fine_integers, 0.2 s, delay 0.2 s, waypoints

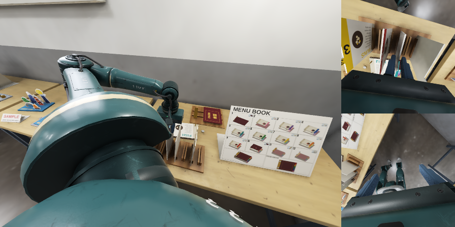R 375 -182 457, 0 0 -100, 0 -100 0, 110. L 264 391 187, 0 -1 -100, -69 72 0, 15. Base. Head 59 40. Camera 73 73 602, 40 65 -64, 86 -52 0
37453,-18176,45743,-31412,4,-10,11000,26356,39067,18665,11642,-29107,81,1514,0,0,0,10260,7004

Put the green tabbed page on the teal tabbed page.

37475,-18171,45730,-31414,4,-6,11000,26356,39067,18065,11628,-29198,214,14,-17,6,3,10245,7001
